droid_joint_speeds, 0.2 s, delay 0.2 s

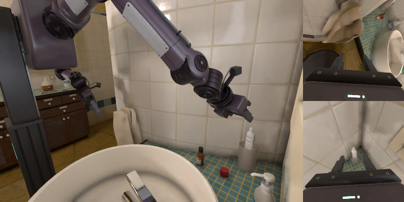R joints 41 102 -99 76 18 9 108, 378 -754 253, 74 -27 -62, -34 -94 0, 56. L joints 31 34 -96 124 -16 -49 -81, 192 -109 182, 13 -62 -77, -41 -75 53, 60. Torso joints 809. Camera -176 -854 451, 71 65 -27, 67 -74 -4

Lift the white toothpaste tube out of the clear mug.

[-0.03, 0.05, 0.07, 0.05, -0.04, 0.01, -0.01, 0.49, 0.01, 0.00, 0.03, 0.05, -0.08, -0.04, 0.06, 0.46, -0.093]
